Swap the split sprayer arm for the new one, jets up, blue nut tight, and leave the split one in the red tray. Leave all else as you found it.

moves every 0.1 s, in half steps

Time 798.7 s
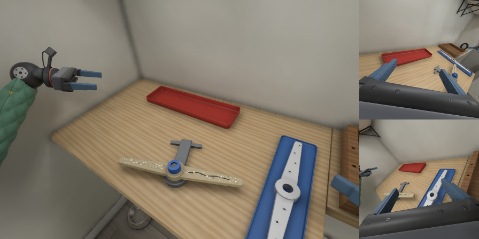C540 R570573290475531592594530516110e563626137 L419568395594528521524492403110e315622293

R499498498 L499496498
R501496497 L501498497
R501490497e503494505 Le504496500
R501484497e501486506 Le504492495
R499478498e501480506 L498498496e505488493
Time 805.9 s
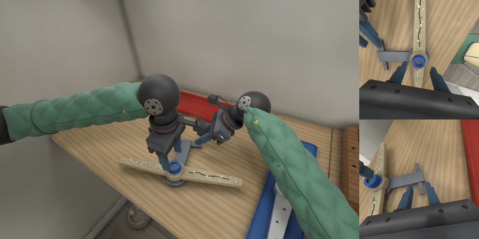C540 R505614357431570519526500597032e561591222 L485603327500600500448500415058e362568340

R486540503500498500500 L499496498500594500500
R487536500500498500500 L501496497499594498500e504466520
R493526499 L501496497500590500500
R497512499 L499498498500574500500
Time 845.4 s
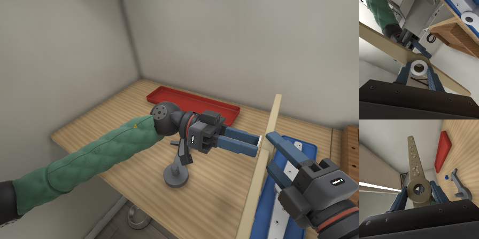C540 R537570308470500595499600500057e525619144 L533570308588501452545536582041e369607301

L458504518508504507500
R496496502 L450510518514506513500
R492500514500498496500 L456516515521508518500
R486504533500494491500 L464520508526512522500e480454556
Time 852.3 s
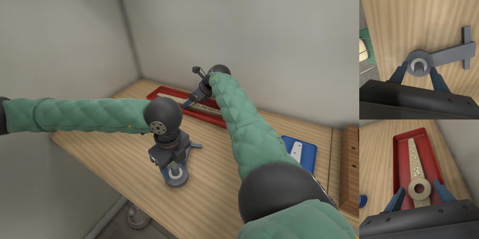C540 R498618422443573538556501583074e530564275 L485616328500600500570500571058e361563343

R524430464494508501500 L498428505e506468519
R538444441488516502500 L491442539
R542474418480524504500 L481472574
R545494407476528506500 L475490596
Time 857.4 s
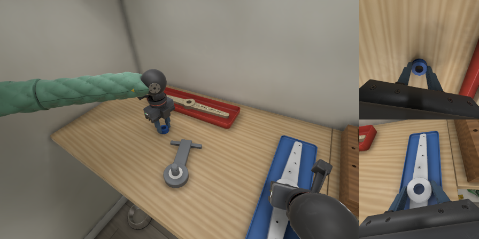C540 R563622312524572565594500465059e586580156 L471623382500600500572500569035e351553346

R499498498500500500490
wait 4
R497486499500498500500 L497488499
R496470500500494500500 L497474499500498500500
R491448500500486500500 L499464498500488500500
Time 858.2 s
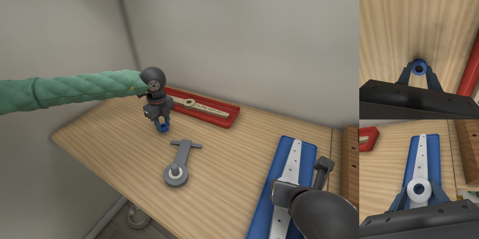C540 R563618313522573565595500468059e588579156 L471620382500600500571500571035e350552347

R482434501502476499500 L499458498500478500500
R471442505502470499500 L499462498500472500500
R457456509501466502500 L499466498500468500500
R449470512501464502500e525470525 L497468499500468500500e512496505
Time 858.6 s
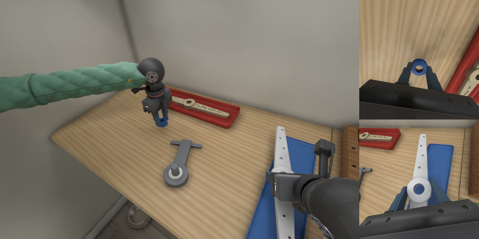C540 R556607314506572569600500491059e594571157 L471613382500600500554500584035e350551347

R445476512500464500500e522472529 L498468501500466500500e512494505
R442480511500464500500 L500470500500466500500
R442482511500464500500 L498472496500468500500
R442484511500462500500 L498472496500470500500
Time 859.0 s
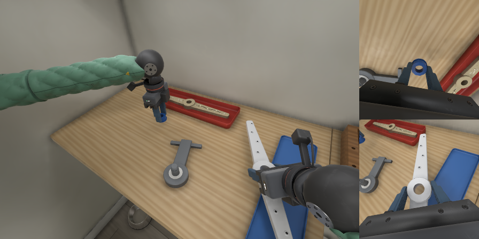C540 R544604317488572568598500518059e598565161 L471607382500600500531500595035e349550348

R444484510500464500500 L497474499500474500500
R442486511501464502500 L497480499500480500500
R441488509501464502500 L499486498500488500500
R441488509500462500500 L499492498500494500500
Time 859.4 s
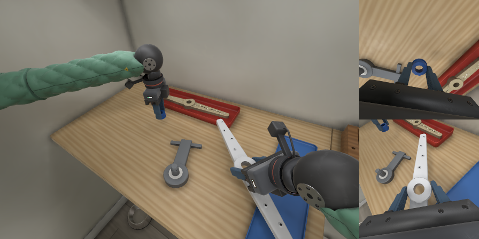C540 R532602319469572562590500544059e600562168 L472603382500600500518500598035e349550348

R444488510500464500500
R441492509500464500500
R443494508500464500500e501496556
R441494509500464500500
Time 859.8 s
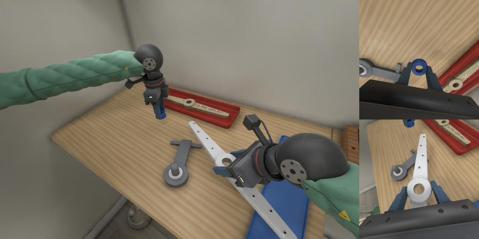C540 R519601321454572551574500567059e601561178 L471604382500600500518500598035e349550348

R443496508500464500500
R445498507500464500500
R446500509500464500500
R445502507500464500500
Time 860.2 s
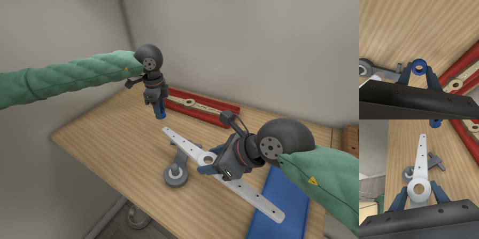C540 R509601323443572539556500583059e599562189 L471603382500600500518500598035e349550348

R445504507500464500500
R446504509500466500500
R446502509500466500500
R443502508500464500500
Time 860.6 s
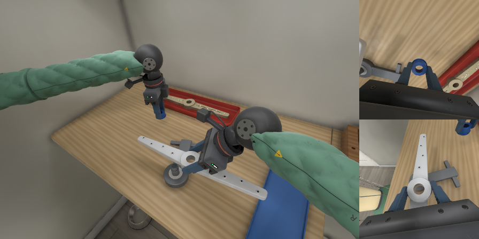C540 R495603325434572519528500596059e594564202 L471604382500600500518500598035e349550348

R447504506500464500500
R451504506500468500500
R457502505500472500500
R470500503500480500500
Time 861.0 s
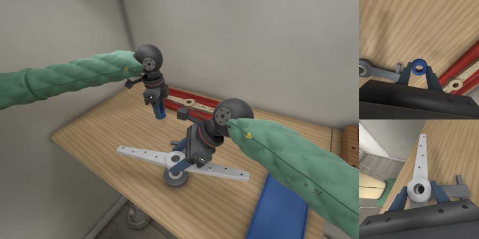C540 R486604327431572505507500600059e588566215 L471604382500600500518500598035e349550348

R483498502500486500500
R493498499
R498496496
hold
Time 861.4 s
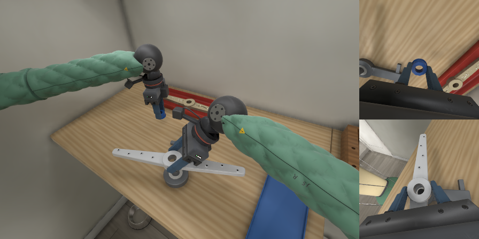C540 R483604328431572500500500600059e586566219 L471604382500600500518500598035e349550348

hold
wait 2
R501498497 L501498497
L503498496
hold
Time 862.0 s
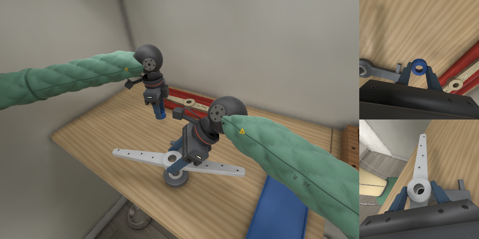C540 R483604328431572500500500600059e586567218 L471604382500600500518500598035e349550348

hold
hold
R502506499
R502516499502500499500
R501526497
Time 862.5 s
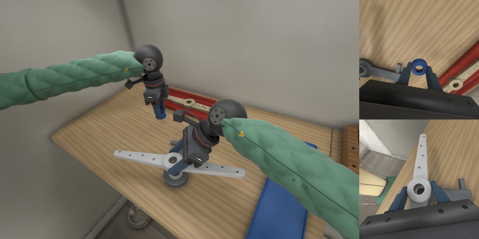C540 R484607328431572501500500600059e586567218 L471604382500600500518500598035e349550348

R501528497
R501530497 L501496497
R501528497
R501526497
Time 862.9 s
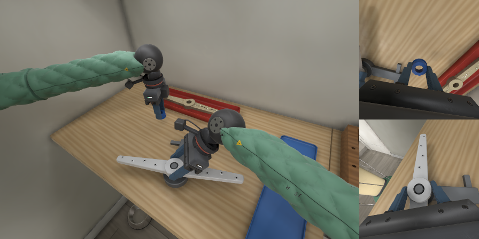C540 R484614328431572501500500600059e584570217 L471604382500600500518500598035e349550348

R501520497
R501508497
R501500497
hold
hold
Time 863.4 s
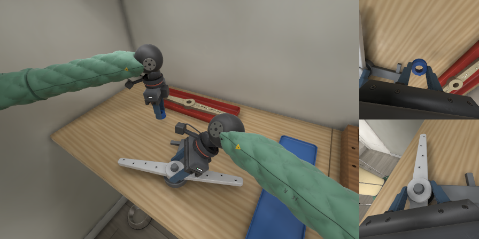C540 R484617328431572501500500600059e584571217 L471604382500600500518500598035e349550348

R501496497500500500519
hold
hold
hold
R501496497
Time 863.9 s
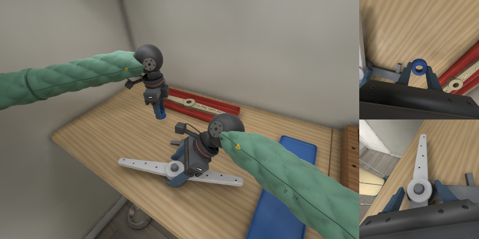C540 R484617328431572501500500600078e584571217 L471604382500600500518500598035e350550348

R505486497
R512472498500500500496 L502496495
R521450497 L505494484500504500500
R530436504500502500487 L510494467500508500500
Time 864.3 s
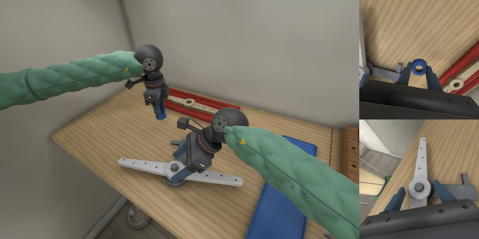C540 R486611328431572501501500600074e586568217 L472604381500600500519500598035e350550348

R543450533501510502500 L516492446500514500500
R552476563501518502485 L520492428500518500500
R555498580499522503500 L525490411500522500500
R552514583500522504495 L529490402500524500500
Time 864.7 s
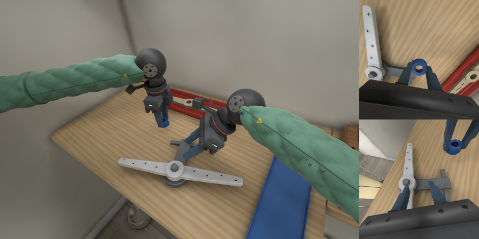C540 R497605340431572508512500599049e587565220 L476602367500600500532500595035e351552347

R546524577502520504500 L531490397500526500500
R539530563501518502500 L528488396500526500500e537510501
R527526542500512500500 L528488396498526501500e539508501
R515516524502508499500 L528490401498526501500
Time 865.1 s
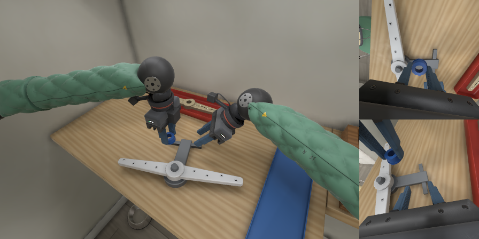C540 R505611355431570517524501597044e583567225 L483601344500600501550500586035e357554347

R507506510 L526490406500524500500
R503500501 L522490420500520500500
R500498500500500500500 L518492440500516500500
R499498498 L510496460500510500500
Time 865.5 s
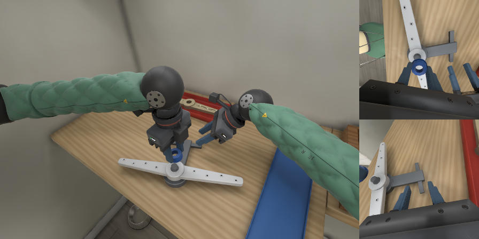C540 R506612356431570519526500597044e582567225 L488599327500600501563499578035e364557347

L505496479
hold
hold
hold
hold
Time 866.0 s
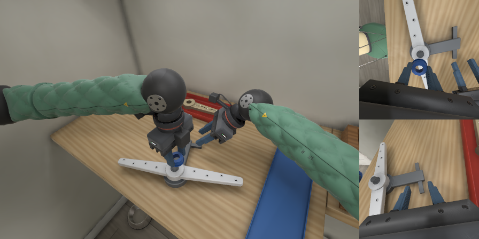C540 R506612356431570518526500597044e582567225 L489599325500600501564500576035e366557347

hold
hold
L497498499
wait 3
R494506501500500500488 L494506501
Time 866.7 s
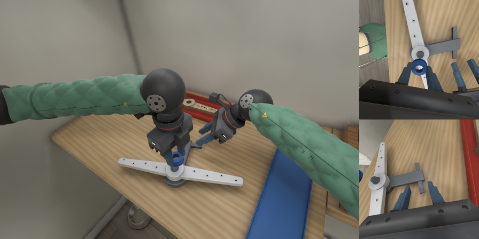C540 R506612356431570518526500597044e582567225 L489599325500600501564500576035e365557347

R489518501 L488518507
R484532504 L485526510
R481538506501498502500 L485530510497500499500
R483534502 L489528506
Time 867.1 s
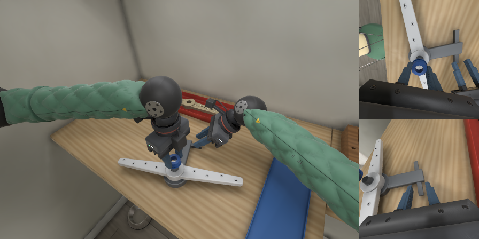C540 R503619357430570518525500597032e579570227 L486605327500600500564500576035e362559345

R491524500 L496524500
R495512498 L501520497
L501516497
L500510496
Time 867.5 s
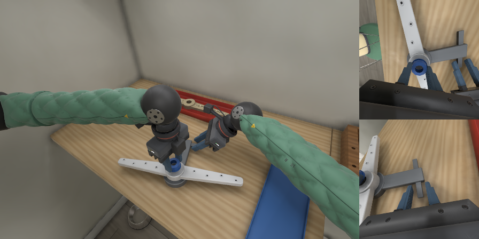C540 R502623358430569518525500597032e577572227 L486610328500600499564500576035e361561344

hold
hold
R500498500500500500468
hold
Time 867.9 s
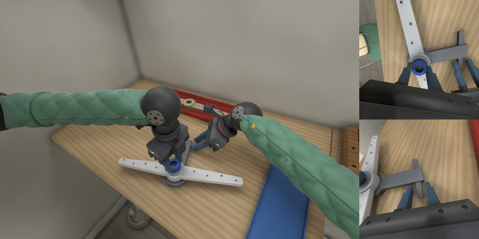C540 R502623358430569518525500597032e577572227 L486610328500600500564500576035e361561344

hold
hold
hold
hold
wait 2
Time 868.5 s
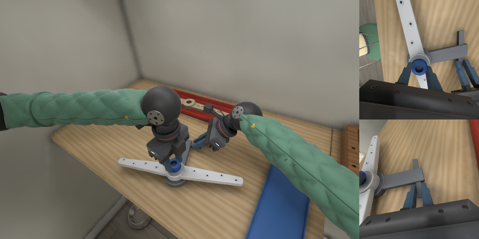C540 R502623358430569518525500597014e577572227 L486610328500600500564500576035e361561344

L498500496500514500500
L498500496500530500500
L498500496500550500500e509476516
L498500496500568500500
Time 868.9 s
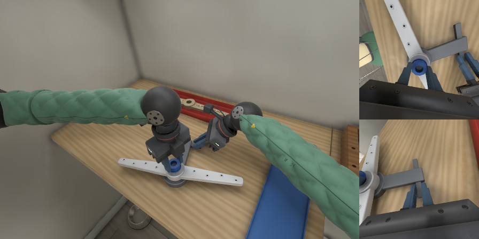C540 R502623358430569518525500597014e577572227 L486610328500600500575500566035e361558346

L498500496500586500500
L500500496500596500500
L500500496500600500500
L500500496500602500500
